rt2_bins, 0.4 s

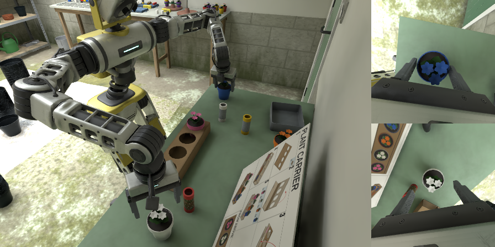R 549 -353 138, 0 0 -100, -50 -87 0, 96. L 324 373 65, -5 31 -95, 99 13 -1, 78. Base. Camera 828 -569 664, -50 61 -62, 79 61 -3

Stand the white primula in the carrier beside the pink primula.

0 128 128 128 128 128 128 32 128 128 128 128 128 127 95 128 128 128
